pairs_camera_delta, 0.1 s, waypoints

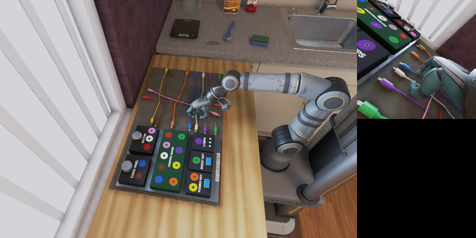R 79 -2 877, -2 74 68, -99 -11 9, 10, tips 14 23 91, 15 55 91, 5 37 63. Base. Camera 1623, -1 -61 -79

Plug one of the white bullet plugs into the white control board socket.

position x=-1 y=+13 z=+7 rotation rx=-0.6 ry=+0.0 rz=-0.1 thumb thumb_x=+0 thumb_y=+0 thumb_z=+1 index index_x=+0 index_y=+0 index_z=+1 middle middle_x=+0 middle_y=+0 middle_z=+0 | base forward=+0 left=+0 turn_left=+0.0
